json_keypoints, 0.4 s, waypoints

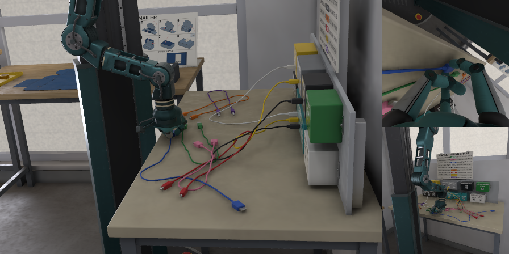R 54 141 9, -59 25 -76, -71 29 64, 27, tips 0 29 107, 15 9 152, -15 9 151. Base. Camera 1504 -251 554, -90 28 -33, 32 94 -7
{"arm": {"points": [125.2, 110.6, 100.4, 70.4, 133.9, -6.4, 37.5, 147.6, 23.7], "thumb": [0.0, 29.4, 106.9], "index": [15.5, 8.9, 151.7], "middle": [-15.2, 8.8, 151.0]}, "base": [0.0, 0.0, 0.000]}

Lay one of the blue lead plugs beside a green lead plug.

{"arm": {"points": [125.5, 109.7, 99.1, 71.8, 132.9, -8.4, 37.6, 147.2, 22.5], "thumb": [0.0, 29.4, 106.6], "index": [25.4, 14.9, 151.6], "middle": [-25.3, 14.8, 151.0]}}
